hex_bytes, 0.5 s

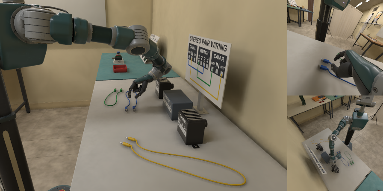R -34 408 985, -22 92 -34, -97 -24 0, 0, tips 24 53 118, 21 87 126, 5 40 64, -10 38 58, -21 38 54. Base. Camera 463, 0 37 93, 100 0 0

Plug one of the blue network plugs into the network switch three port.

7DE79F90A81780A7EEFFF800800800800800800800800800800800800800800800800800800
